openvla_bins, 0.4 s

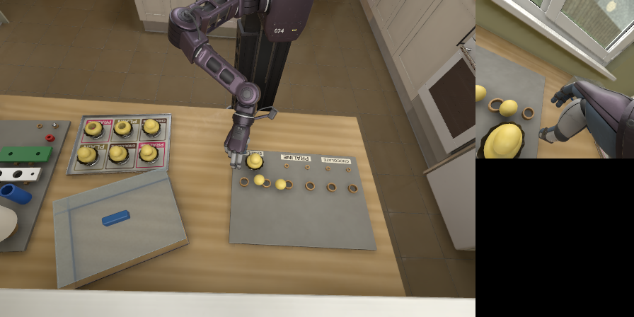R 10 0 756, 2 61 79, -37 74 -56, 49, tips 13 8 105, 20 70 105, 5 70 105, -8 34 56, -18 33 50. Base. Camera 770, 7 -48 -87

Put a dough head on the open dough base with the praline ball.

201 155 121 128 117 114 156 128 128 128 128 128 128 128 128 128 128 128 128 128 128 128 128 128 128
